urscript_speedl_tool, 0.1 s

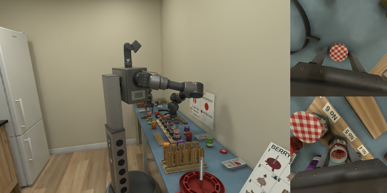R 216 630 1390, 0 100 0, -94 0 34, 51. L 22 675 2020, 0 100 0, -95 0 -30, 68. Base. Camera 692, -1 22 97, 100 5 0

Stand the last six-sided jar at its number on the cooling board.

speedl(in_tool([0.000, 0.000, 0.000, 0.00, 0.00, 0.00]), a=5) # right
rq_move(96) # right
speedl(in_tool([0.000, 0.000, 0.000, 0.00, 0.00, 0.00]), a=5) # left
rq_move(145) # left
set_base([0.000, 0.000, 0.00])
